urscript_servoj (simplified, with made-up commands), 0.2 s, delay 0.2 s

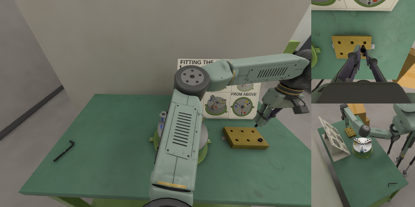R joints -5 113 88 78 68 96 93, 682 -344 113, 0 0 -100, 20 -98 0, 14. Torso joints 564. Base. Camera 240 20 485, 76 18 -63, 23 -97 0
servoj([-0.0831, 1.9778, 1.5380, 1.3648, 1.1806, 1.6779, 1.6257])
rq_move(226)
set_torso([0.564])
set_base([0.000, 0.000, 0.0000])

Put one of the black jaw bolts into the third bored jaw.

servoj([-0.2951, 2.0403, 1.3751, 1.4972, 1.1090, 1.7786, 1.5247])
rq_move(236)
set_torso([0.563])
set_base([0.000, 0.000, 0.0003])
